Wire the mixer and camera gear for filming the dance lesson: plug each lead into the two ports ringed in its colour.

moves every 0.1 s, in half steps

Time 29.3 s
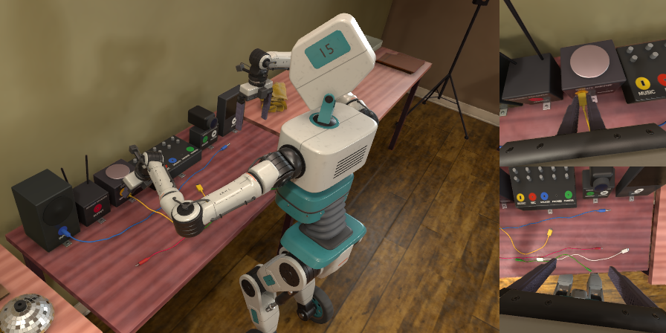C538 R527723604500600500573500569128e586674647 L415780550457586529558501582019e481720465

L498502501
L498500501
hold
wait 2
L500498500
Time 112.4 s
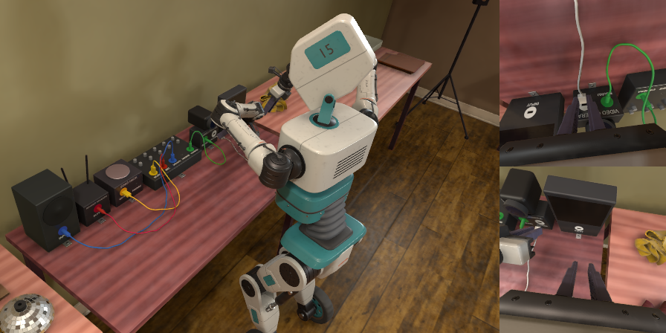C538 R547755682468592522557500582027e643679664 L497779659448577536443500418019e501697573

hold
hold
hold
hold
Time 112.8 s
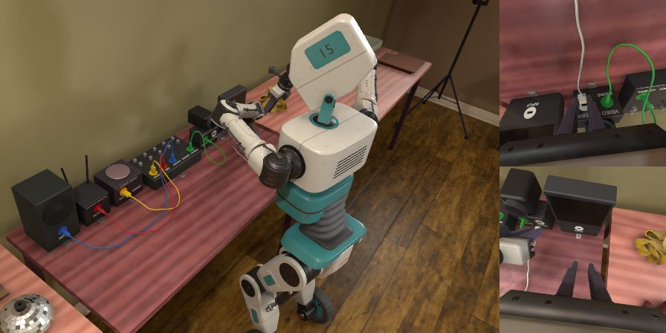C538 R547755682468592522557500582027e643679664 L497779659448577536443500418019e501697573

hold
hold
hold
hold
L498500501
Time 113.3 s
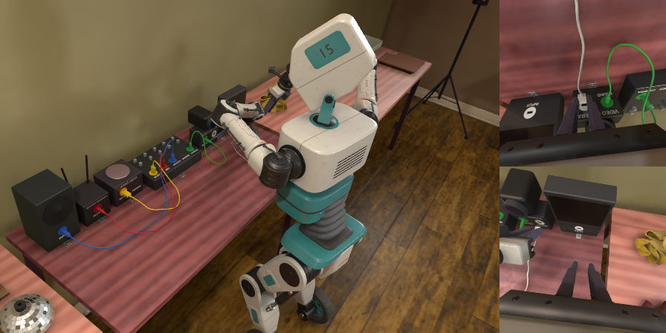C538 R547755682468592522557500582027e643679664 L497779659448577536443500418019e501697573

L494500502
L491500505
L490500506
L491500505
